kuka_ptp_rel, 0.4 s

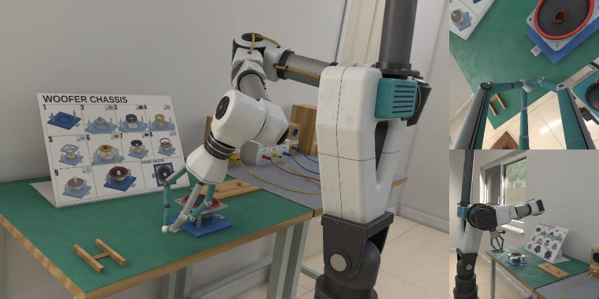R joints 104 -6 -109 136 62 -86 -49, 334 184 56, 41 10 -91, -87 -24 -42, 12, tips 0 -9 199, 13 6 199, -12 7 199. Torso joints 290. Base. Camera -274 763 435, 63 -74 -23, -74 -66 12

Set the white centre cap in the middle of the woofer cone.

PTP_REL {A1 -3.08, A2 12.87, A3 11.44, A4 -17.20, A5 36.20, A6 -3.11, A7 -33.86}
GRIP(0.0)
SET_index({index_x -0.3, index_y 1.1, index_z -0.1})
SET_middle({middle_x 1.1, middle_y -0.4, middle_z 0.0})
SET_torso({t1 1.0})
